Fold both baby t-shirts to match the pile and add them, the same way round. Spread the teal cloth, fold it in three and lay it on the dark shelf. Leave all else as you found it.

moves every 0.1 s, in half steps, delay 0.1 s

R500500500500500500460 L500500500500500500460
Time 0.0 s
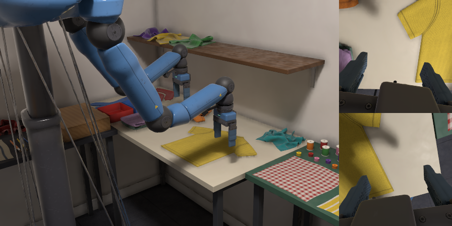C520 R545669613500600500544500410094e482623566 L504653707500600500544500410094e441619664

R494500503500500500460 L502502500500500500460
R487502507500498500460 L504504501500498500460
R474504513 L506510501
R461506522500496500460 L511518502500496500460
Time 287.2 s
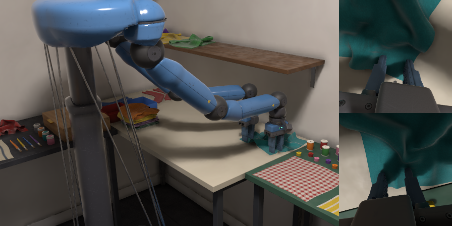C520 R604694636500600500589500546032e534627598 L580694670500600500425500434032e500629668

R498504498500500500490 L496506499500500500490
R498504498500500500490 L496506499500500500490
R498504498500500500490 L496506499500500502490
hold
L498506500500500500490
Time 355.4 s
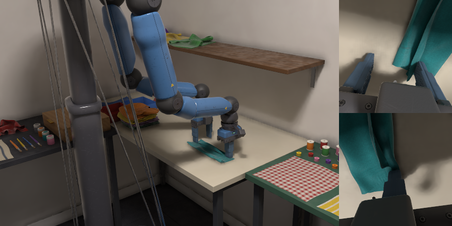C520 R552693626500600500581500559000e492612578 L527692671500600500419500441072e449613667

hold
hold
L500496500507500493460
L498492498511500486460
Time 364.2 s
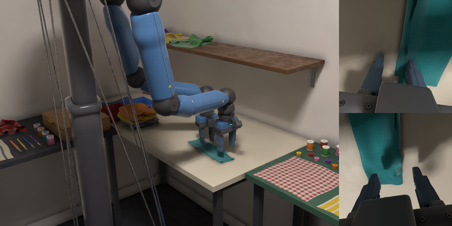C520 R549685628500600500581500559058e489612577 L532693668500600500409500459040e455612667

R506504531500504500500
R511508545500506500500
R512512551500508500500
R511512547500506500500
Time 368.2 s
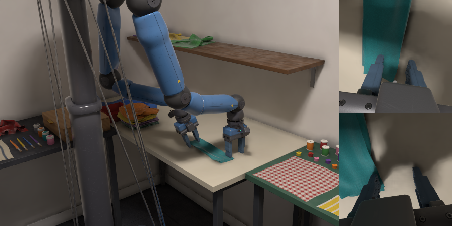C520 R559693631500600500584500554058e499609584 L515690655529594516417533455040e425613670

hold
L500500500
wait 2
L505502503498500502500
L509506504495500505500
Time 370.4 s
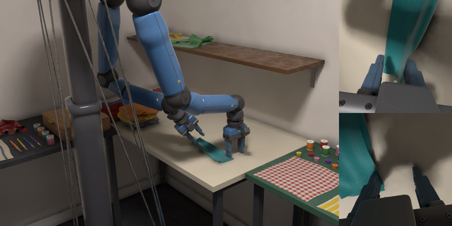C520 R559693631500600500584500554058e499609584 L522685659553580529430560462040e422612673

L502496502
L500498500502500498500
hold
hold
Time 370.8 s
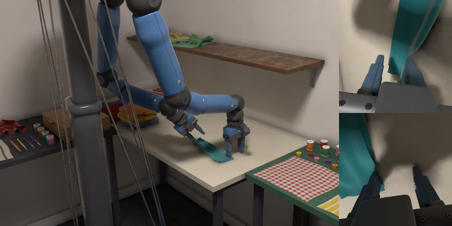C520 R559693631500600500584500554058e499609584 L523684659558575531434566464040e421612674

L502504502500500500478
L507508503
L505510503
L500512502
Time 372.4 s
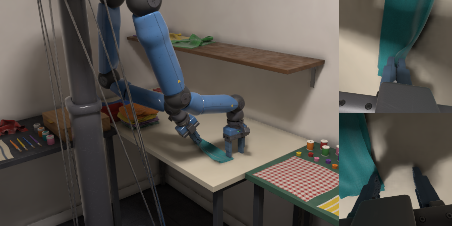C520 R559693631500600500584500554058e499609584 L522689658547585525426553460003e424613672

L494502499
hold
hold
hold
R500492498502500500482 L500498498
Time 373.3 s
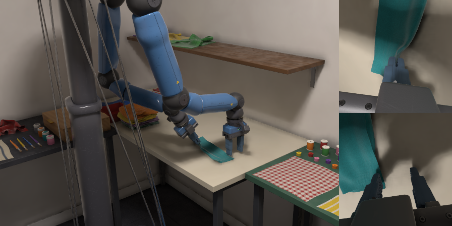C520 R558690631501600501584499554043e497610582 L520689658548584526426554460002e423612672

R480484492503502495500 L491496496503500493500
R469488490505500493500 L493496497
R460488485506500491500 L495498497502500498500
R454488482506502491500
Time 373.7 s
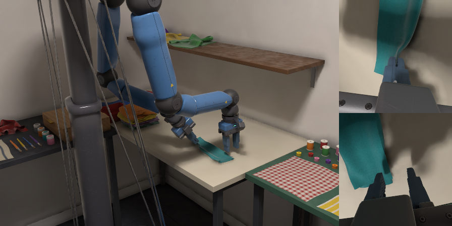C520 R554686629505600503585494553040e490612577 L518688657551581528428558461002e421612674

R452490483506502489500
R456494484508500488500
R459498486508500490500
R461504487506502491500
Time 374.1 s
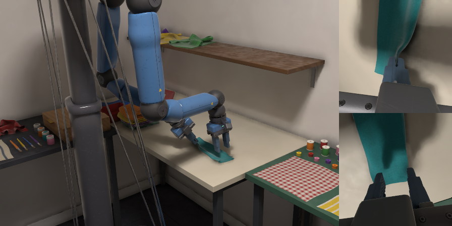C520 R543684625514599509584484552040e477614567 L518688657552581528429559462002e421612675

R463510489506502489500
R470514492506500491500
R476518494507500493500 L500498500
R487520496505500493500
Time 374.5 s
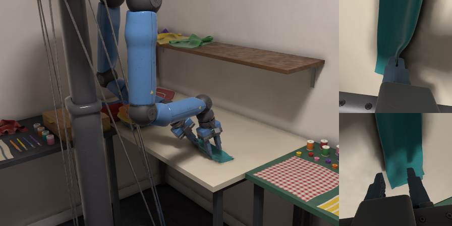C520 R535686623521597513583475550040e469613558 L518688657552581528429559462002e421612674

R496520499503500493500
R498518500
R498514498502500498500
R500508500
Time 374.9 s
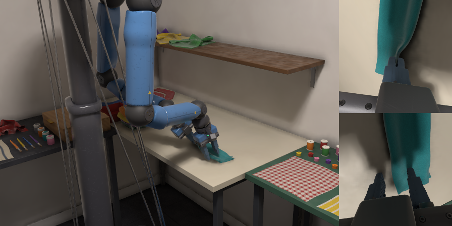C520 R533690622526595516582470549040e467613556 L518688657552581528429559462002e421612675

hold
hold
L500500500
hold
R505500503
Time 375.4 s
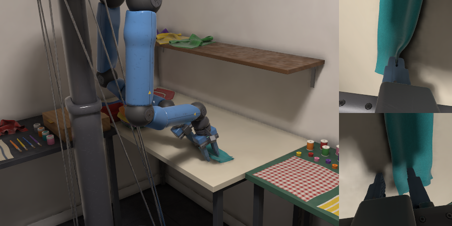C520 R533691622527595516581469549040e467613556 L518688657552581528429559462002e421612675

R511502506
R514502508
R512500508
R512498508
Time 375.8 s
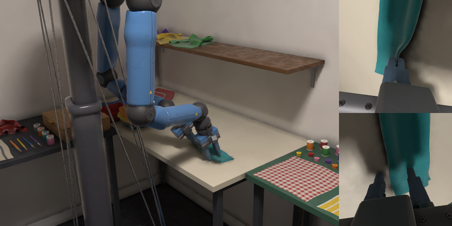C520 R535691624526595516581469549040e469613557 L518688657552581528429559462002e421612675

R511500506
R507498503503500495500
R505492503506500491500
R502490502508500488500
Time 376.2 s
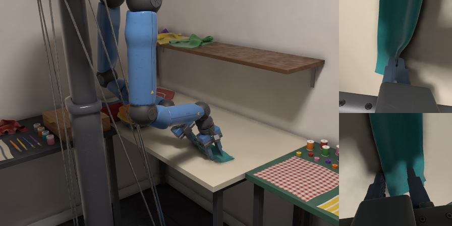C520 R538691625527595517581468549040e469613558 L518688657552581528429559462002e421612675

R502488502509500484500
R503488504509500484500
R502490502509500486500
R504488501509500486500
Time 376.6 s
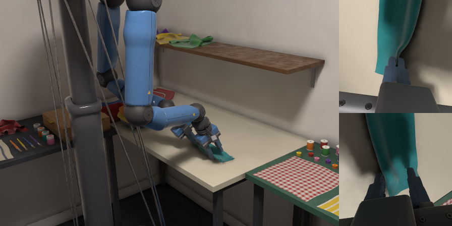C520 R538689625537590522577457547040e466612554 L518688657552581528429559462002e421612675

R505488503508500486500
R505490505506500489500
R505492503506500491500
R504494501505500493500
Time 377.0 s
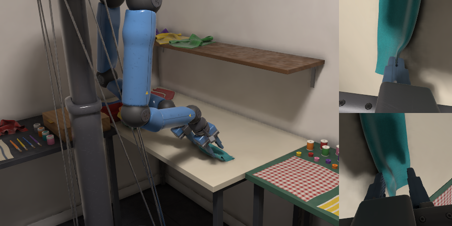C520 R539686626546584528572446543040e464612551 L518688657552581528429559462002e421612675

R504496501503500493500
hold
R500500500502500500500
hold
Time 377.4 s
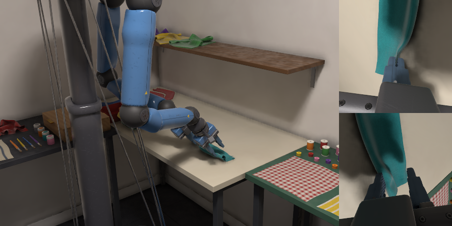C520 R540686626550581530569441542040e464611550 L518688657552581528429559462002e421612675

hold
hold
R495500497
R491500494
R486502492
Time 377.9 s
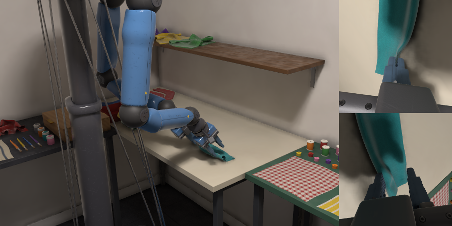C520 R540686626550581531569441542040e463611550 L518688657552581528429559462002e421612675

R484504491
R486508492
R491512494
R493514495
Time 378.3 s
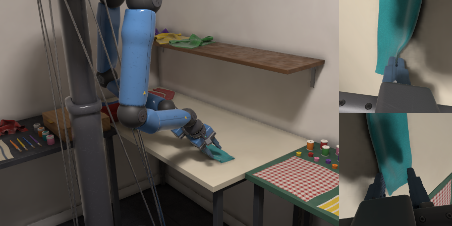C520 R537687624550581531569441542040e462611547 L518688657552581528429559462002e421612675

R495512497
hold
hold
hold
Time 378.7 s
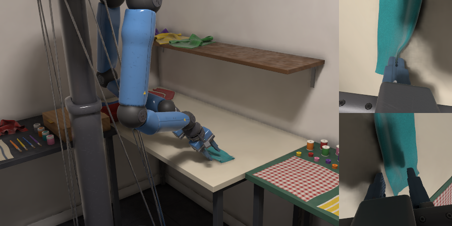C520 R536689624550581531569441542040e462610547 L518688657552581528429559462002e421612675

R498500500 L500496500
R494500501 L500494500
R492500500 L502490502
R492498502 L502484502
R494500503 L502482502
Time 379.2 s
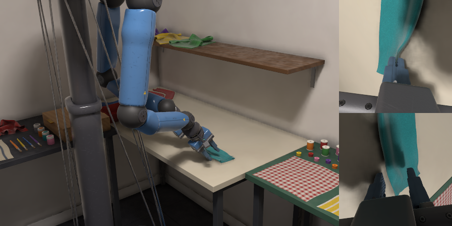C520 R535689624550581531569441542040e462610546 L518687657552581528429559462002e421612675

R497500505 L502482502
R497500505 L502482502
R497500505 L502484502
L502488500
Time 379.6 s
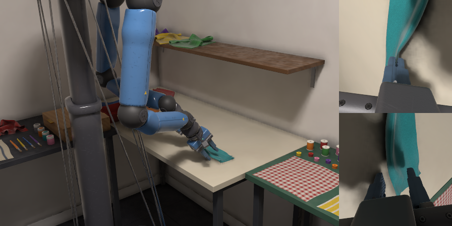C520 R534689625550581531569441542040e463610546 L519683657552581528429559462002e420612675

R498500502 L500492500
L500496500
hold
hold
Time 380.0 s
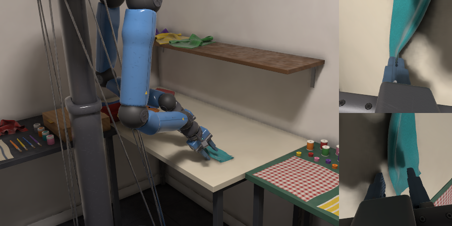C520 R533689625550581531569441542040e463610546 L519681657552581528429559462002e420612675

hold
R500500498495500505500
R502502498491500514500 L500502500
R504502499488500521500 L500504500
R502504500483500526500 L498504500
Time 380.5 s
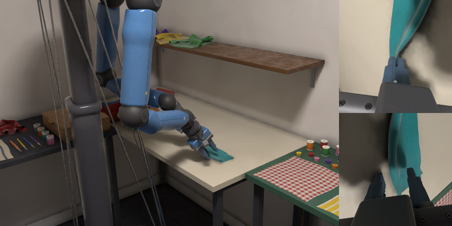C520 R534690625546584528572446544040e464611548 L519681657552581528429559462002e420612675

R502506500481498528500 L498506500
R502506498483496528500 L498508500
R502506498483494528500 L500506500
R504506499481494528500 L500506498
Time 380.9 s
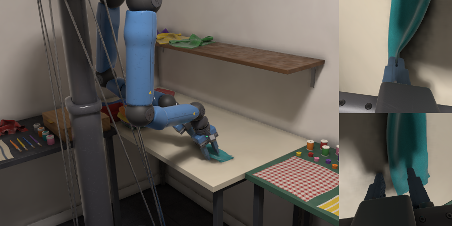C520 R534691625530594518580465550040e468613556 L519682657552581528429559462002e420612675

R504504499483496526500 L500508498
R502504500486496521500 L498508498
R500506500489498516500 L498506500
R500508500492500512500 L498504500
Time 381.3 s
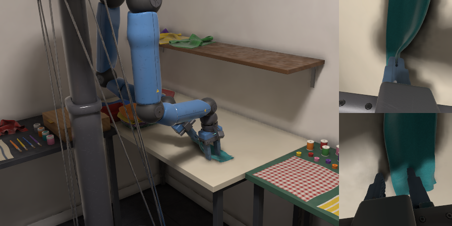C520 R535692625508600506582491556040e476614566 L519684657552581528429559462002e420612675

R498506498493500507500 L500502500
R498504500495500505500 L500502498
hold
hold
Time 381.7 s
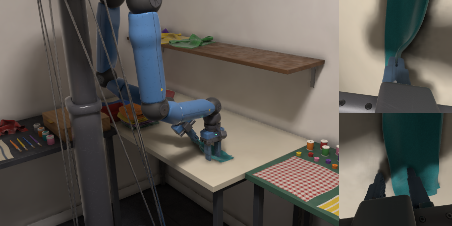C520 R534693624501600500582499557040e480614570 L518685657552581528429559462002e420612675

hold
R502500500500500500486
R502500502
R507500505
R509500506
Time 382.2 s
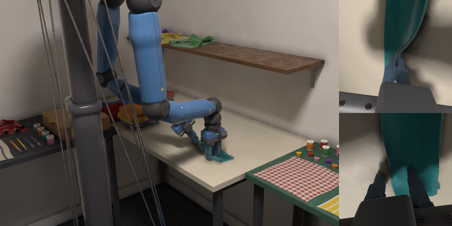C520 R535693625500600500582500557037e480614570 L518685657552581528429559462002e420612675

hold
hold
R500500500
hold
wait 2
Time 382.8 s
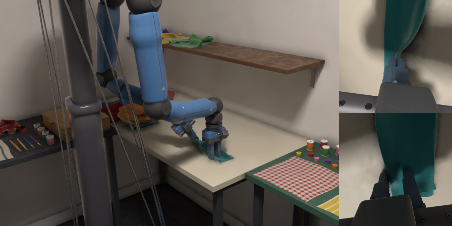C520 R536694625500600500582500557026e481613571 L518685657552581528429559462002e420612675

R500500500500500500490
R500500502500500500490
R500500502500500500490
R502500500500500500495
hold
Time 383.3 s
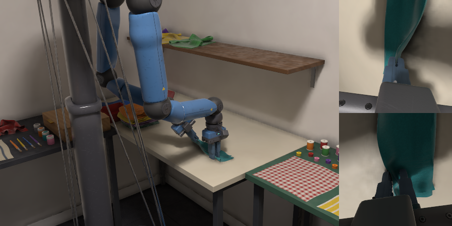C520 R536693626500600500582500557016e482613571 L518685657552581528429559462002e420612675

hold
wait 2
R500500502
R505500505
R507500505
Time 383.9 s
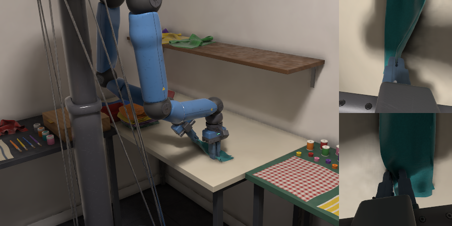C520 R536693626500600500582500557014e482613571 L518685657552581528429559462002e420612675

hold
hold
hold
R500500500500500500493
R502500502500500500493
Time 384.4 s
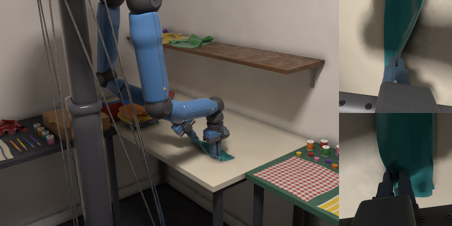C520 R537693626500600500582500557014e482613572 L518685657552581528429559462002e420612675

R505500503500500500493
R507500505500500500495
hold
hold
